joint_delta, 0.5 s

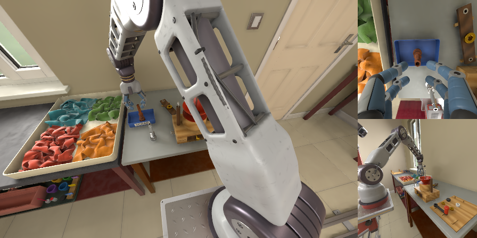R joints -28 40 86 0 54 116, 853 293 147, 0 0 -100, 4 -100 0, 37, tips 18 -26 146, 18 27 147, -18 25 147, -18 -25 147. Torso joints 372. Camera 304 174 583, 67 -14 -73, -21 -98 0

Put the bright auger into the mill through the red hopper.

R491400642500458522504t500498500i500502500m500503500r500497500
